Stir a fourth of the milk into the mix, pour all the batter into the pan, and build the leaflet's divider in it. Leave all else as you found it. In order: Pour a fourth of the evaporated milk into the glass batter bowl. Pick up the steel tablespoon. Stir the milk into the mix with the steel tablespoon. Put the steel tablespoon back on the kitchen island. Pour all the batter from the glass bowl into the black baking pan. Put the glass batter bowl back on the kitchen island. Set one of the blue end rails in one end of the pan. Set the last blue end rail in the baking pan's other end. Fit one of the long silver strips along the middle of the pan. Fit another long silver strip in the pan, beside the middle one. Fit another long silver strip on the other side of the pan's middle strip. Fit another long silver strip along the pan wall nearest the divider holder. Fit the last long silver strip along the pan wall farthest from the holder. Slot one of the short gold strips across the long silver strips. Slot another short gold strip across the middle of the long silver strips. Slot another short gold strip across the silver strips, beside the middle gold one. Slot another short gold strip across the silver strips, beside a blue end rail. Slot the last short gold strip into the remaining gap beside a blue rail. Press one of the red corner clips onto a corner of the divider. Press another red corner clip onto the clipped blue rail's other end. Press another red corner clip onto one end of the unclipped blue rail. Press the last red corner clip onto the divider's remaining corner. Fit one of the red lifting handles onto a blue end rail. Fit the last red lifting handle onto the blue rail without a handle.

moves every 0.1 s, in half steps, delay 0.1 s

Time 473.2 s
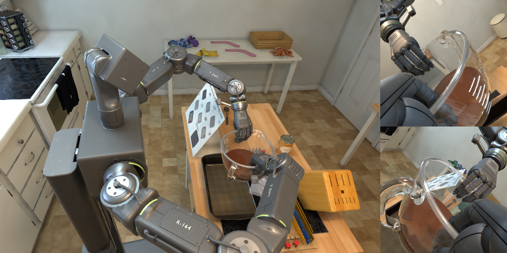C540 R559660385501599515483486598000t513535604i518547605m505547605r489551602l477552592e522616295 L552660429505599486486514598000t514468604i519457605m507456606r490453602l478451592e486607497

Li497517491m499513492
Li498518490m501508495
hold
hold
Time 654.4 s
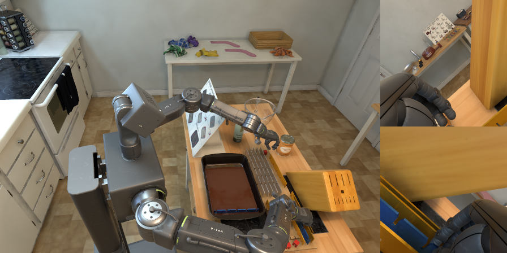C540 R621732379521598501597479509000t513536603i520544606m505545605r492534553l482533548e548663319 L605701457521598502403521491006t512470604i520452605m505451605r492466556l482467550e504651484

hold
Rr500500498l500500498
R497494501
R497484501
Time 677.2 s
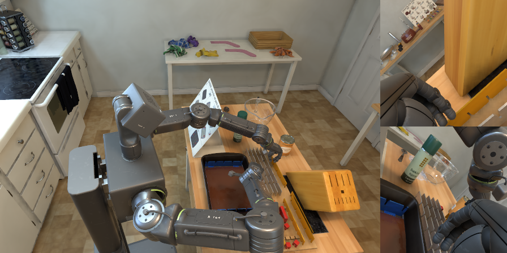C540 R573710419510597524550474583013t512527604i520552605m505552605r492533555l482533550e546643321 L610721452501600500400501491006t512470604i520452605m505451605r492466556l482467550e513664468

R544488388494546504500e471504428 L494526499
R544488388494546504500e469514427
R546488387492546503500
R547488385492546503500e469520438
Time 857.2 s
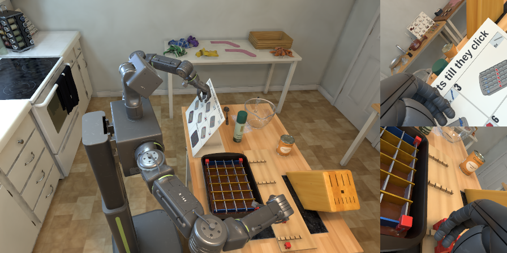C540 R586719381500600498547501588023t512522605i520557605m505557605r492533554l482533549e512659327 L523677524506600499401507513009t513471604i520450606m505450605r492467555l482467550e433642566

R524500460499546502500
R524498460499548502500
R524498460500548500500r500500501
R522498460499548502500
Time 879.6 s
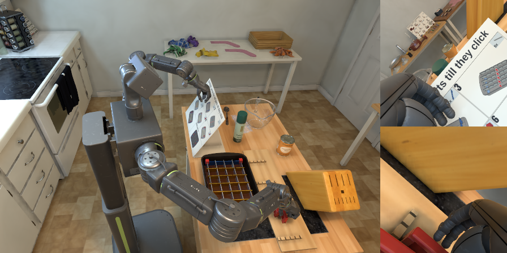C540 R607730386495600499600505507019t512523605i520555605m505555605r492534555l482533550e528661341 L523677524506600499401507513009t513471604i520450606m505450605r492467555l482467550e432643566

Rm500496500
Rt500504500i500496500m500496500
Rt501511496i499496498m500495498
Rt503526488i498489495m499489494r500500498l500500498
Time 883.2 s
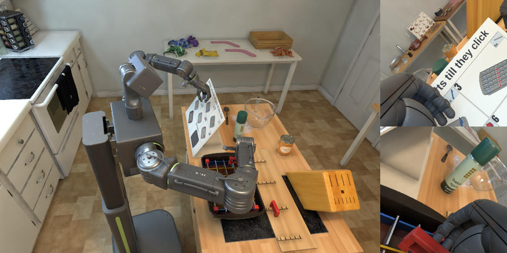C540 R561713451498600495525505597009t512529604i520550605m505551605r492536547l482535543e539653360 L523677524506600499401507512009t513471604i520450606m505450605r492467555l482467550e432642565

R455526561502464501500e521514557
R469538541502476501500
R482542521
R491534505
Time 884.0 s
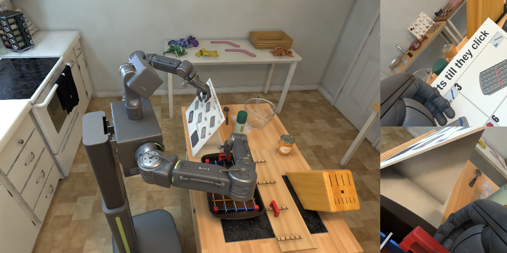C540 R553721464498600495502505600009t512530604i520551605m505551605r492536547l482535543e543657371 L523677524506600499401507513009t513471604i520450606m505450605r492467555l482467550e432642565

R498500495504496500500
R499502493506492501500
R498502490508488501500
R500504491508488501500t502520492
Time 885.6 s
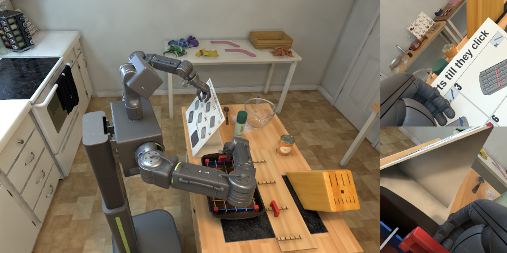C540 R552723463498600500494499600009t512529604i520550605m505551605r492536547l482535543e543661369 L523677524506600499401507513009t513471604i520450606m505450605r492467555l482467550e432642565

R499498497
hold
hold
R499504497
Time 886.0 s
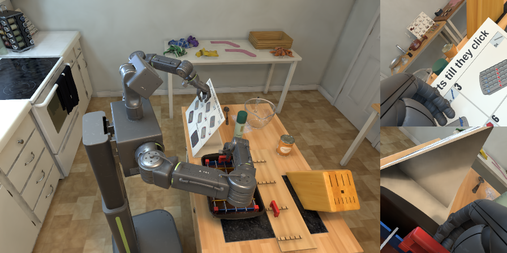C540 R553723463498600500494499600009t512529604i520550605m505551605r492536547l482535543e543661369 L523677524506600499401507513009t513471604i520450606m505450605r492467555l482467550e432642565

R497510497500498500500
R497514497
R496516498
R498518499500500500500
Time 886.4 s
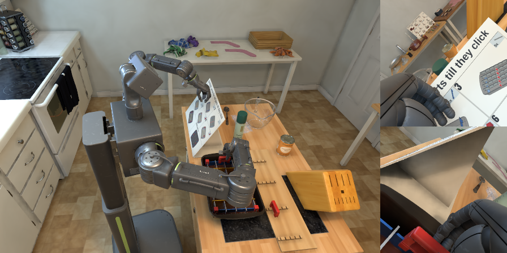C540 R553725463497600500494499600009t512529604i520550605m505551605r492536547l482535543e543662369 L523677524506600499401507513009t513471604i520450606m505450605r492467555l482467550e432642565

R499522497
Rt503522491i498489496m499490495
Rt504526489i498488496m499488495
Rt505529486i498487495m499487494
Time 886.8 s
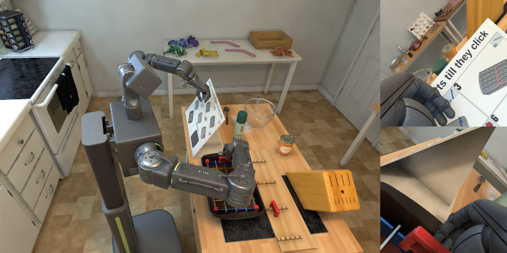C540 R553726463498600501494499600008t511529604i520550604m505550604r492536547l482535543e543663369 L523677524507600499401507513009t513471604i520450606m505450605r492467555l482467550e433642565

Rt505530485i498486495
hold
hold
R499508497t505529486i498487494
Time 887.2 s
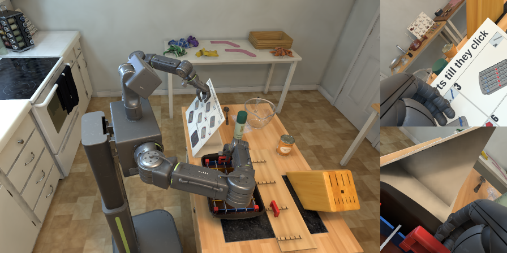C540 R552726463498600501494499600008t512530604i520550605m504550604r492536547l482535543e543663369 L523677524507600499401507513009t513471604i520450606m505450605r492467555l482467550e433642565

R497500497t504527487i498487495m501488495
R496492498t504526488i498488495m501489495
R496486498t504525489i497489496
R495486498t503523490m499489495
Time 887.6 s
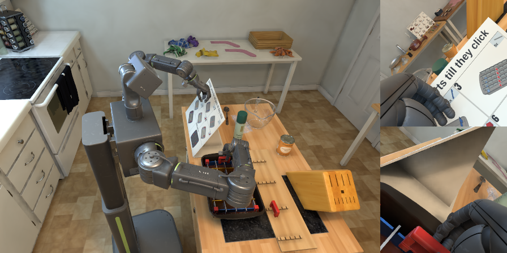C540 R553725463497600501494499600008t512529604i521550605m505550604r492536547l482535543e543663369 L523677524506600499401507513009t513471604i520450606m505450605r492467555l482467550e433642565

R495488498t503522491i498490497m499490496
Rt503521492
Rt503520492i499491497m499490496
Rt503518493m499491496
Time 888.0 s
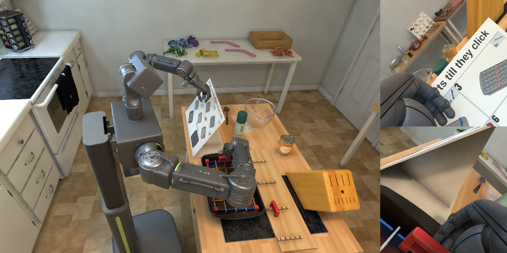C540 R552724463497600500494499600009t512530604i520551605m505551605r492536547l482535543e543662369 L523677524506600499401507513009t513471604i520450606m505450605r492467555l482467550e432643565

Rt502516494i498493497m499492496
Rt502514495m500493496
Rt502513496i499494498m500493497
Rt502514495
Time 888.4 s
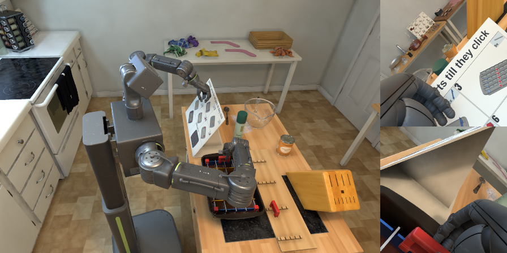C540 R552724463497600500494499600009t512529604i519551605m505551605r492536547l482535543e543662369 L523677524506600499401507513009t513471604i520450606m505450605r492467555l482467550e432642565

Rt503518493i499492497m500491496
hold
Ri499491497m500490496
hold
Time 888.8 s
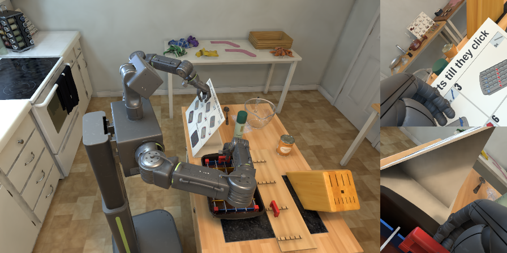C540 R552724463497600500494499600009t512529604i519551605m505551605r492536547l482535543e543662369 L523677524506600499401507513009t513471604i520450606m505450605r492467555l482467550e432642565

hold
R498498499
R498502499
Rt502516494i499493498m499491496
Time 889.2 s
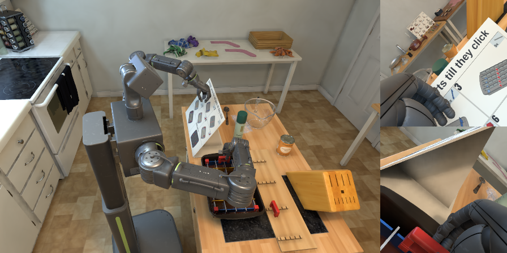C540 R552724463497600500494499600009t512529604i520551605m506551605r492536547l482535543e543662369 L523677524506600499401507513009t513471604i520450606m505450605r492467555l482467550e432643565

Rt502515495
Ri499494498m499492496
R497498497t502514495
hold
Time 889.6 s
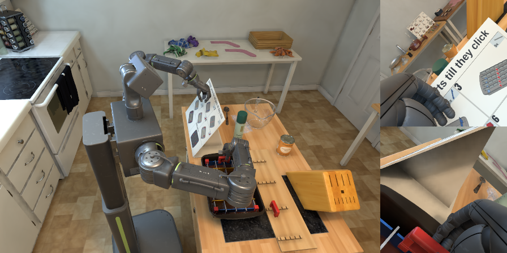C540 R552725463497600500494499600009t512529604i520551605m505551605r492536547l482535543e543662369 L523677524506600499401507513009t513471604i520450606m505450605r492467555l482467550e432642565

Rt502513496i499495499m499493497
Rt501509497i499497499m500495498
Rt500503499i500499499m500498499
Rt500499500i500501500m500501500
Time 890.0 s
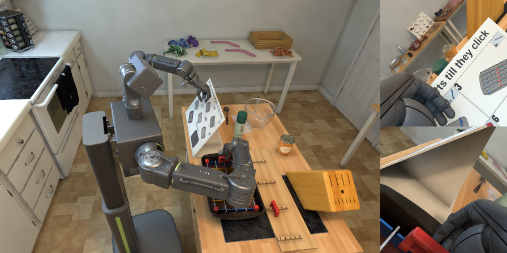C540 R552725463497600500494499600010t512529604i520551606m505551605r492536547l482535543e543662369 L523677524506600499401507513009t513471604i520450606m505450605r492467555l482467550e432642565

Rt500499500i500501500m500501500
Rt500498500i500502500m500502500
Rt500498500i500503500m500502500
Rt500497500i500504500m500503500
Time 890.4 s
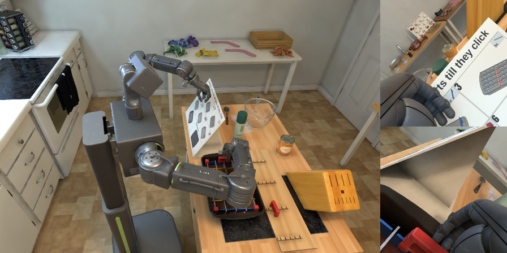C540 R552725463497600500494499600013t512527605i520553605m505553605r492536547l482535543e543662369 L523677524506600499401507513009t513471604i520450606m505450605r492467555l482467550e432642565

Rt500497500i500502500r500500501l500500501
R498500499r500499503l500499503
Rr500497504
Rr500499505l501498504
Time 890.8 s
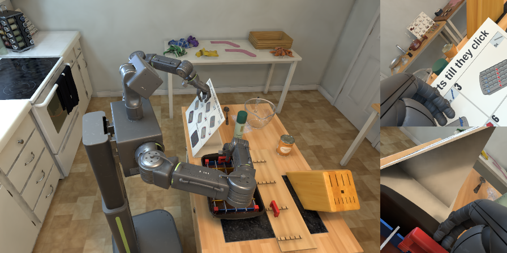C540 R552725463497600500494499600019t512523605i520556605m505555605r492536548l482535544e543662369 L523677524506600499401507513009t513471604i520450606m505450605r492467555l482467550e432642565

Rt501500500l500499502
Rr500500502
Rr500500502l500500501
hold
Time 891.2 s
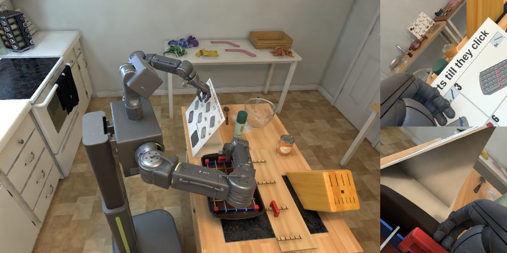C540 R552725463497600500494499600020t512523605i520556605m505556605r492534552l482533547e543662369 L523677524506600499401507513009t513471604i520450606m505450605r492467555l482467550e432642565

Rr500500502l500500501
Rr500500502l500500501
R499486497l500500501
R499466497e501482498
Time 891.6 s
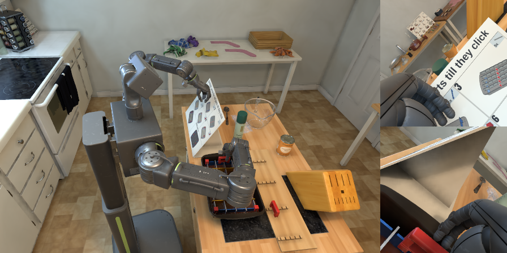C540 R552725463497600500494499600020t513523605i520556605m505556605r492534555l481533548e543662369 L523677524506600499401507513009t513471604i520450606m505450605r492467555l482467550e432642565

R506452485500508500500l501500501e495470482
R519448467500518500500e489466466
R532460448500530500500
R541476437499538502500
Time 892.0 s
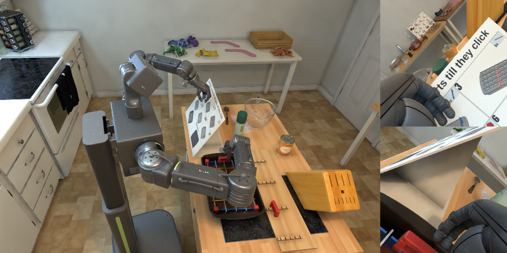C540 R554718461497600501498499600020t513523605i520556605m505556605r492534555l482533549e542658366 L523677524506600499401507513009t513471604i520450606m505450605r492467555l482467550e432642566

R546492431497544501500l500499501
R548498427497546501500
R548500427497546501500
R547498429497544501500
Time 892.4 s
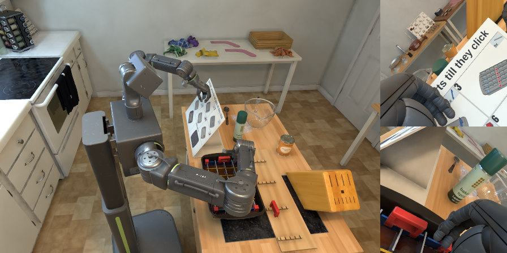C540 R561715450497600500522500597020t513523605i520556605m505556605r492534555l482533550e538656357 L523677524506600499401507513009t513471604i520450606m505450605r492467555l482467550e432642566

R547498429498544499500e476492461
R548498427498544499500
R548498427498546499500
R548498427496546500500
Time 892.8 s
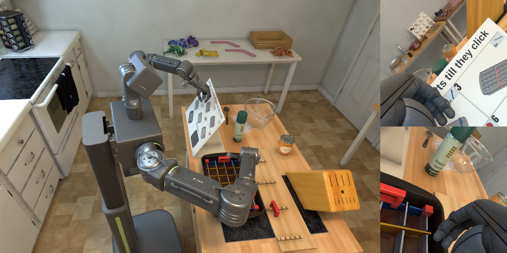C540 R570715438496600501547501588020t513523605i520556605m505556605r492534555l482532550e533655349 L523677524506600499401507513009t513471604i520450606m505450605r492467555l482467550e432642565

R547500429496546500500
R549500430496544500500
R549500430498544499500
R547498429498544499500
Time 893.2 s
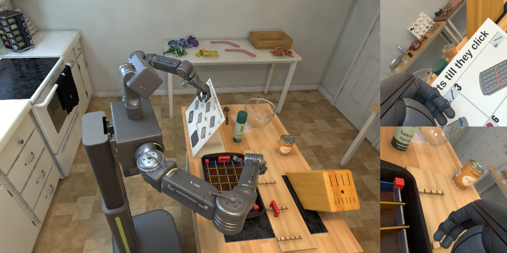C540 R578715425496600500570503572020t513523605i520556605m505556605r492534555l482532550e529656343 L523677524506600499401507513009t513471604i520450606m505450605r492467555l482467550e432642565

R548498427497546501500e487494485
R547498429497546501500
R547498429496546500500
R547500429496544500500
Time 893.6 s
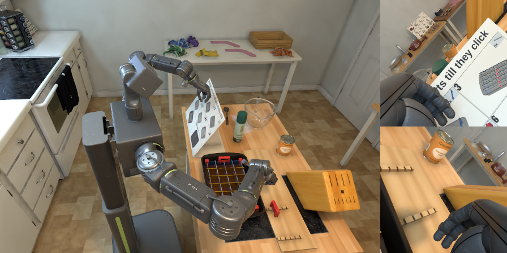C540 R587715413495600500586504551020t513523605i520556605m505556605r492534555l482532550e527655340 L523677524506600499401507513009t513471604i520450606m505450605r492467555l482467550e432643565

R547504429496544498500
R547512429498544499500
R539530441498538499500
R528554458498528499500
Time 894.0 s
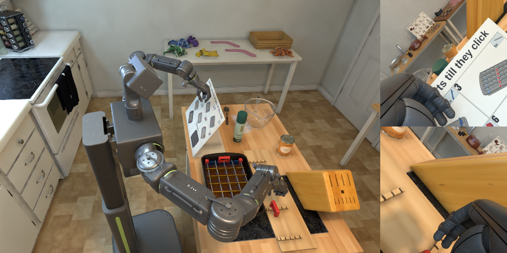C540 R595716401495600500596505526020t513523605i520556605m505556605r492534555l482532550e526656339 L523677524506600499401507513009t513471604i520450606m505450605r492467555l482467550e432643565

R515556476498516499500
R505538489
hold
hold
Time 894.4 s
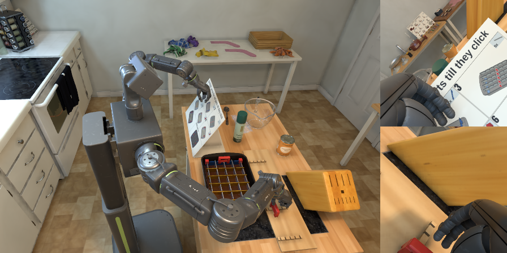C540 R600725395495600500599505513020t513523605i520556605m505556605r492534555l482532550e527659340 L523677524506600499401507513009t513471604i520450606m505450605r492467555l482467550e432643565

hold
hold
hold
hold
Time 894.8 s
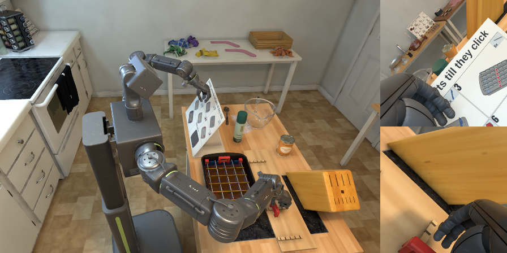C540 R599725395495600500599505513020t513523605i520556605m505556605r492534555l482532550e527659340 L523677524506600499401507513009t513471604i520450606m505450605r492467555l482467550e432643565

R497498501
hold
R499498502
hold
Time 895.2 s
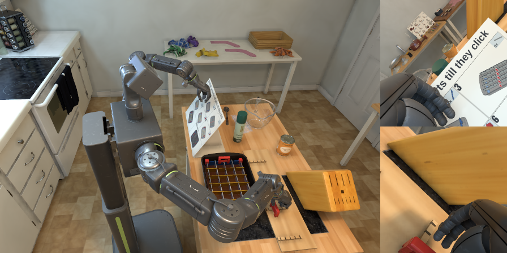C540 R599725395495600500599505513020t513523605i520556605m505556605r492534555l482532550e527659340 L523677524506600499401507513009t513471604i520450606m505450605r492467555l482467550e432643565

hold
R498498499
hold
R496500498
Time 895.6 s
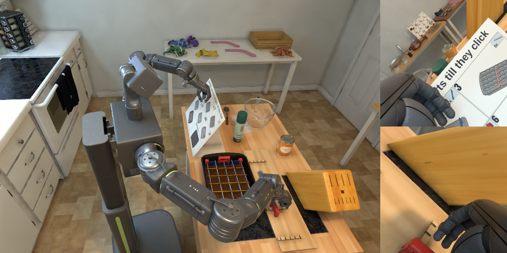C540 R600725395495600500599505513020t513523605i520556605m505556605r492534555l482532550e527659340 L523677524506600499401507513009t513471604i520450606m505450605r492467555l482467550e432643565

R496510498
R495520496497500501500e506500507
R495524496
R497520497
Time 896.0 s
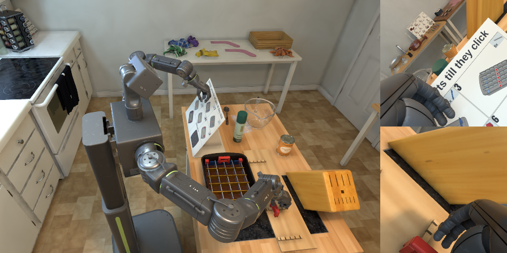C540 R599727395495600499599505513020t513523605i520556605m505556605r492534555l482532550e527659340 L523677524506600499401507513009t513471604i520450606m505450605r492467555l482467550e432643565

hold
R498506499
hold
hold
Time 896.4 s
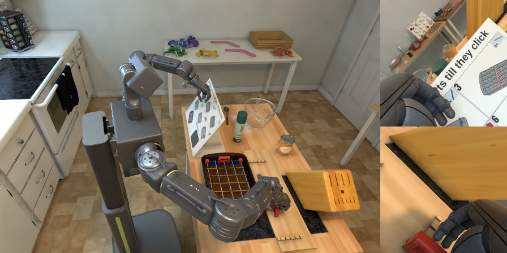C540 R599729395494600499599506513020t513523605i520556605m505556605r492534555l482532550e528660341 L523677524506600499401507513009t513471604i520450606m505450605r492467555l482467550e432642565

hold
Rt500504500i500496500m500496500
Rt500505500i500495500m500495500
Rt500505500i500495500m500495500
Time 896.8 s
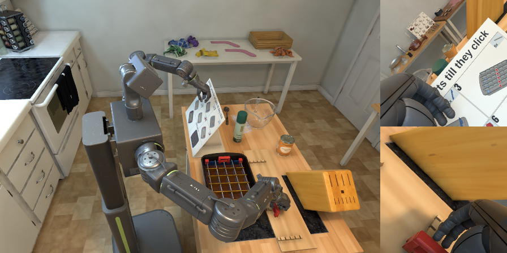C540 R599730395494600499599506513019t513524605i520555605m505555605r492534555l482532550e528660341 L523677524506600499401507513009t513471604i520450606m505450605r492467555l482467550e432642565

Rt500506498i499497499m500497499
Rt502521492i498490496m500491495r500500498l500501498
Rt504532484i497485494m499485492l501500498
Rt504529486r500500497
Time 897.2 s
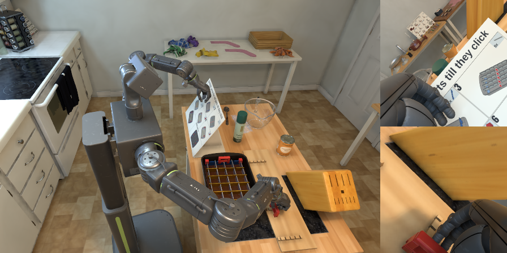C540 R599730395494600499599506513010t513528604i520551605m505551605r492534555l482533550e528660341 L523677524506600499401507513009t513471604i520450606m505450605r492467555l482467550e432642565

Rt504529486i497485494l501500498
Rt503527487r500500498
Rt503526488i498485494m500487494r500500498l500500498
Rt502523490i500486495m500489495r500500498l500500498
